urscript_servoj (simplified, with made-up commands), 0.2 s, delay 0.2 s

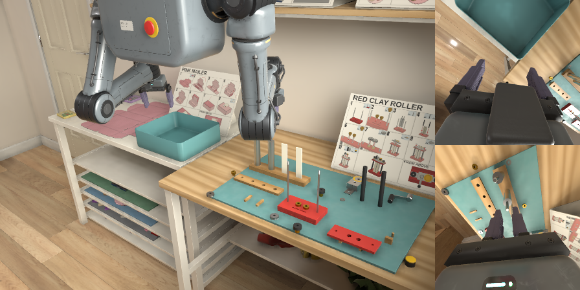R joints 5 -2 -29 99 3 -104 125, 411 -50 220, 0 0 -100, 99 -16 0, 23. L joints -32 -3 14 137 41 -91 -24, 255 382 267, 23 12 -97, 49 -87 1, 94. Torso joints 723. Base. Camera -712 -811 783, 66 61 -43, 65 -76 -7
right: servoj([0.0867, -0.0332, -0.5027, 1.7253, 0.0536, -1.8185, 2.1868])
right: rq_move(193)
left: servoj([-0.5498, -0.0596, 0.2434, 2.3957, 0.7080, -1.5952, -0.4160])
left: rq_move(0)
set_torso([0.723])
set_base([0.000, 0.000, 0.0000])

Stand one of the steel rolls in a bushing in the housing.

right: servoj([0.0816, -0.0332, -0.5004, 1.7136, 0.0549, -1.7998, 2.1836])
left: servoj([-0.5496, -0.0603, 0.2440, 2.3959, 0.7081, -1.5957, -0.4169])
set_base([0.000, 0.000, -0.0002])
